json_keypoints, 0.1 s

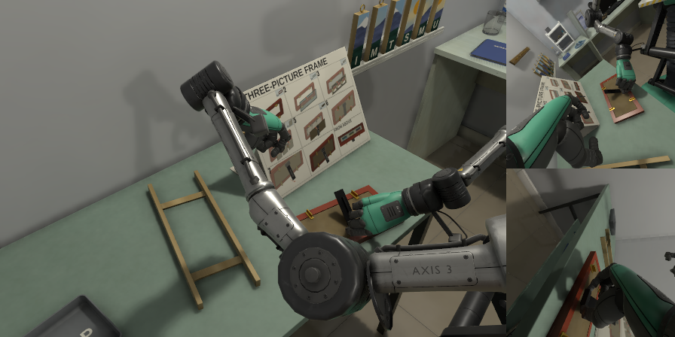R 372 -23 31, 60 -22 -77, 34 94 0, 15, tips 15 25 124, 16 67 125, 6 43 67, -10 40 59, -21 40 54. L 522 134 233, 1 0 -100, 18 98 0, 22, tips 16 -21 106, 17 -72 108, 7 -43 74, -10 -40 66, -22 -39 59. Base. Camera 134 622 743, 49 -58 -64, -76 -65 0
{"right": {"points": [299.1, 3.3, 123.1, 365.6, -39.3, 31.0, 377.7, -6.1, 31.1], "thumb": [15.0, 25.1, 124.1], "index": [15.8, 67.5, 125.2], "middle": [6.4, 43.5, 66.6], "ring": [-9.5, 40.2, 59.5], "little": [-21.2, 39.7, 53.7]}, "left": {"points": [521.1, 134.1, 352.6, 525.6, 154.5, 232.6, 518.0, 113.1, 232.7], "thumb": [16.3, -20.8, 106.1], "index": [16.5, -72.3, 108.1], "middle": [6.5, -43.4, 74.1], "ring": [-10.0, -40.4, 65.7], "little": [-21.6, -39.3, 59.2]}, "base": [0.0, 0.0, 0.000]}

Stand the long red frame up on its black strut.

{"right": {"points": [300.6, 2.2, 126.0, 368.2, -32.1, 32.5, 375.0, -12.9, 32.6], "thumb": [16.5, 42.0, 120.0], "index": [17.8, 51.2, 120.6], "middle": [6.4, 43.5, 63.6], "ring": [-9.6, 40.3, 58.1], "little": [-21.2, 40.6, 51.7]}, "left": {"points": [521.0, 134.2, 352.7, 525.5, 154.7, 232.7, 517.8, 113.1, 232.7], "thumb": [16.2, -20.7, 106.1], "index": [16.3, -72.3, 108.1], "middle": [6.6, -44.1, 73.5], "ring": [-10.1, -40.5, 65.7], "little": [-21.1, -39.3, 58.8]}, "base": [-0.1, 0.1, 0.000]}
